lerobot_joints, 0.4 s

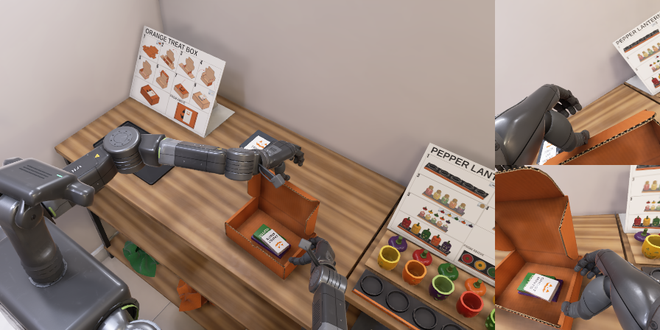R joints 99 69 -118 98 111 -16 32, 532 -276 881, 5 68 -73, 99 -11 -4, 60, tips 17 8 125, 22 83 125, 4 84 126, -13 84 122, -27 87 109. L joints 98 -4 -87 65 37 -65 78, 647 -154 1047, 39 -16 -91, -91 7 -41, 39, tips 15 -20 124, 21 -74 125, 4 -74 125, -12 -74 121, -28 -76 109. Torso joints 258. Base. Camera -78 -559 1958, 53 42 -74, 61 -79 -1
{"right_j1.pos": 99.0, "right_j2.pos": 68.8, "right_j3.pos": -117.8, "right_j4.pos": 97.9, "right_j5.pos": 111.2, "right_j6.pos": -16.1, "right_j7.pos": 32.4, "right_grip.pos": 63, "right_thumb_x.pos": 17.4, "right_thumb_y.pos": 8.2, "right_thumb_z.pos": 124.5, "right_index_x.pos": 21.8, "right_index_y.pos": 83.1, "right_index_z.pos": 125.3, "right_middle_x.pos": 3.8, "right_middle_y.pos": 83.9, "right_middle_z.pos": 125.5, "right_ring_x.pos": -12.6, "right_ring_y.pos": 84.1, "right_ring_z.pos": 121.6, "right_little_x.pos": -27.1, "right_little_y.pos": 86.6, "right_little_z.pos": 109.2, "left_j1.pos": 97.9, "left_j2.pos": -4.4, "left_j3.pos": -87.4, "left_j4.pos": 65.0, "left_j5.pos": 36.9, "left_j6.pos": -64.6, "left_j7.pos": 78.2, "left_grip.pos": 40, "left_thumb_x.pos": 15.0, "left_thumb_y.pos": -20.1, "left_thumb_z.pos": 124.2, "left_index_x.pos": 21.2, "left_index_y.pos": -73.6, "left_index_z.pos": 125.0, "left_middle_x.pos": 4.5, "left_middle_y.pos": -73.9, "left_middle_z.pos": 124.9, "left_ring_x.pos": -12.2, "left_ring_y.pos": -74.3, "left_ring_z.pos": 121.3, "left_little_x.pos": -27.5, "left_little_y.pos": -76.3, "left_little_z.pos": 109.4, "t1.pos": 258.4, "forward.pos": 0.0, "left.pos": 0.0, "turn_left.pos": 0.0}

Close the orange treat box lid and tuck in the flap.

{"right_j1.pos": 98.9, "right_j2.pos": 67.8, "right_j3.pos": -120.5, "right_j4.pos": 98.0, "right_j5.pos": 108.1, "right_j6.pos": -13.6, "right_j7.pos": 35.4, "right_grip.pos": 59, "right_thumb_x.pos": 8.9, "right_thumb_y.pos": 13.4, "right_thumb_z.pos": 124.5, "right_index_x.pos": 18.5, "right_index_y.pos": 84.4, "right_index_z.pos": 125.3, "right_middle_x.pos": 3.8, "right_middle_y.pos": 84.1, "right_middle_z.pos": 125.5, "right_ring_x.pos": -12.6, "right_ring_y.pos": 84.3, "right_ring_z.pos": 121.7, "right_little_x.pos": -27.1, "right_little_y.pos": 86.6, "right_little_z.pos": 109.2, "left_j1.pos": 96.9, "left_j2.pos": -1.7, "left_j3.pos": -86.1, "left_j4.pos": 74.6, "left_j5.pos": 38.4, "left_j6.pos": -71.5, "left_j7.pos": 80.9, "left_grip.pos": 40, "left_thumb_x.pos": 15.2, "left_thumb_y.pos": -19.9, "left_thumb_z.pos": 124.0, "left_index_x.pos": 21.1, "left_index_y.pos": -73.7, "left_index_z.pos": 125.1, "left_middle_x.pos": 4.5, "left_middle_y.pos": -74.0, "left_middle_z.pos": 125.0, "left_ring_x.pos": -12.2, "left_ring_y.pos": -74.1, "left_ring_z.pos": 121.3, "left_little_x.pos": -27.6, "left_little_y.pos": -76.1, "left_little_z.pos": 109.4, "t1.pos": 257.8, "forward.pos": 0.0, "left.pos": 0.0, "turn_left.pos": 0.0}
